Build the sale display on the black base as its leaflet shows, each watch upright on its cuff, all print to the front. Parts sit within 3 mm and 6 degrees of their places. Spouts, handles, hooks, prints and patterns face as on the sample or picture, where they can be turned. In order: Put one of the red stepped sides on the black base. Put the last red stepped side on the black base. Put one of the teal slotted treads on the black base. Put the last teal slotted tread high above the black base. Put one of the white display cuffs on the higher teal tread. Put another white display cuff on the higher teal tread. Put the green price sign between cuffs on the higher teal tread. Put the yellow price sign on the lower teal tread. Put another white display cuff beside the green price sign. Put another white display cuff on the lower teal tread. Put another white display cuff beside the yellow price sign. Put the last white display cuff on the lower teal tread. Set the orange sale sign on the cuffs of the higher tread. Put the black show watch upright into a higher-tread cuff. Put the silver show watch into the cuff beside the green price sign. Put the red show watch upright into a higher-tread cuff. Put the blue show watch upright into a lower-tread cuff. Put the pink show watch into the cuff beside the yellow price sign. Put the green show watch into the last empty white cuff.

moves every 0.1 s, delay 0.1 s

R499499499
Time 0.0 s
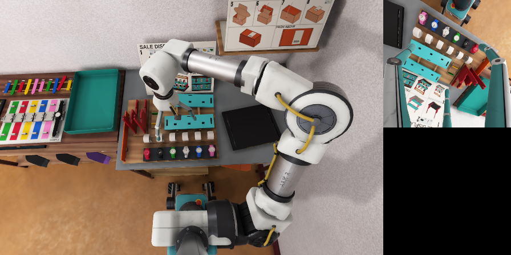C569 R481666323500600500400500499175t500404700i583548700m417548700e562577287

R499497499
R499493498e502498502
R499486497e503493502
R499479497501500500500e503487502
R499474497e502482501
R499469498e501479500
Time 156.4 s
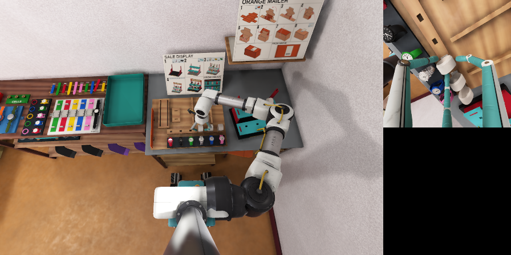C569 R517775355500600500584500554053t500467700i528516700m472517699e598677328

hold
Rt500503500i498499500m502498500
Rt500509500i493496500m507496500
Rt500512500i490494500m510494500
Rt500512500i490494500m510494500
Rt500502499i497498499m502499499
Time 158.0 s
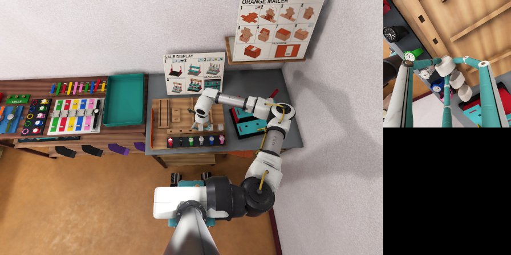C569 R517769355500600500585500553034t500477699i520512699m479512699e599674328

R509466495500522500500
R517460494500530500500
R529457492500536500500
R540457493500541500500
R552463494499544500500
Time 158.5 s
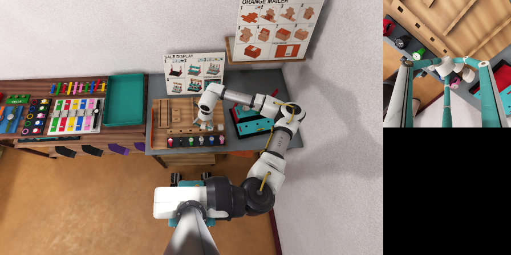C569 R523756354500600500597500522034t500477699i520512699m479512699e606669325

R560468496499545500500e547482460
R567476498499545500500e547484454
R572482500500544500500
R575489502500544500500
R577495503500545499500
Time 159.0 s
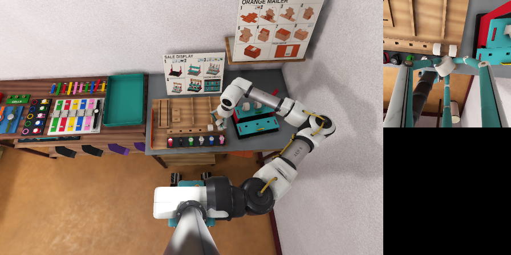C569 R548743353499600500590501457034t500477699i520512699m479512699e625662308

R578500505499545499500
R577504507499545499500
R576509508500544500500
R574512509500544500500i489493497
R572514510500544500500
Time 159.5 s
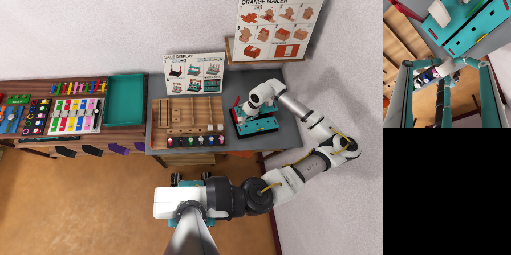C569 R582744355499600500544500410034t500477699i520512699m479512699e638660287

R569516510500545499500
R565518511500545499500
R562520511500545499500e503500492
R558520512500544499500
R553520512500542499500
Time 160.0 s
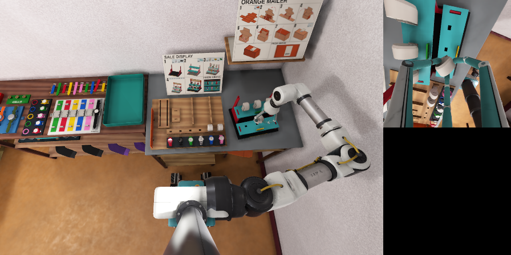C569 R611752360498600500478499402035t500477699i520512699m479512699e641661278

R544519511501538500500
R535517509501533500500
R524513506501525499500
R515510504500517499500
R507509502
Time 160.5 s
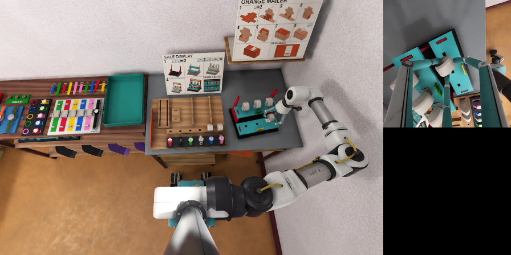C569 R631761365499600501429499430035t500477699i520512699m479512699e640662279

R502508500
R499506499
hold
R498499499501500500500
hold
